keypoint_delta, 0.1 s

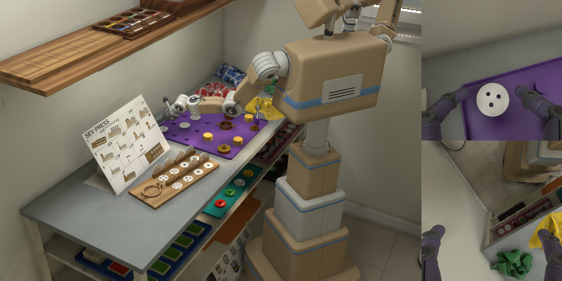R 702 957 2355, 0 100 0, -92 0 -39, 126, tips 0 -74 146, 0 74 147. L -254 1227 2137, -48 72 50, 72 0 70, 64, tips 0 41 146, 0 -40 146. Base. Camera 1285, 0 53 85, 100 0 0

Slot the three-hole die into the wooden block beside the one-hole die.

R500500500 L501510500496500496502500502t500500500i500500500 B500500500
